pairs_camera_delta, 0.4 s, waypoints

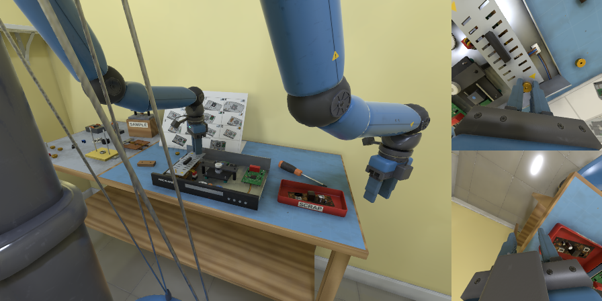R 435 127 592, -1 90 43, -95 13 -29, 46. L -121 -1 874, -1 90 43, -45 -38 80, 19. Base. Camera 436, 1 -90 -43

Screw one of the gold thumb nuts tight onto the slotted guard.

R: position x=+0 y=+0 z=+0 | L: position x=+0 y=-1 z=+0 rotation rx=-0.5 ry=+48.6 rz=+23.0 grip=-5 | base forward=+0 left=+0 turn_left=+0.0
